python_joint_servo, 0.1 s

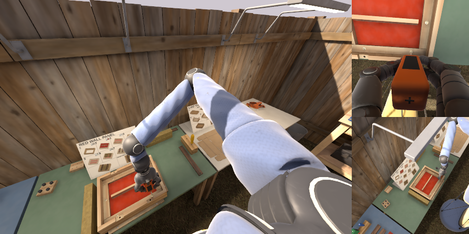R joints 94 22 -120 131 -66 -15 -76, 479 -49 184, 0 0 -100, 1 -100 0, 35, tips 0 -29 176, 15 29 177, -15 29 177. Torso joints 899. Base. Camera 134 -46 929, 71 -38 -60, -47 -88 0
arm.servo_j([1.636, 0.379, -2.088, 2.278, -1.150, -0.267, -1.327])
arm.gripper.move(0.035)
arm.move_thumb(0.000, -0.029, 0.176)
arm.move_index(0.015, 0.029, 0.177)
arm.move_middle(-0.015, 0.029, 0.177)
torso.move(0.899)
base.move(0.000, 0.000, 0.000)

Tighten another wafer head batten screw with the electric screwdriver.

arm.servo_j([1.628, 0.380, -2.093, 2.271, -1.147, -0.274, -1.333])
arm.gripper.move(0.021)
arm.move_thumb(0.000, -0.002, 0.166)
arm.move_index(0.015, 0.008, 0.170)
arm.move_middle(-0.015, 0.007, 0.170)
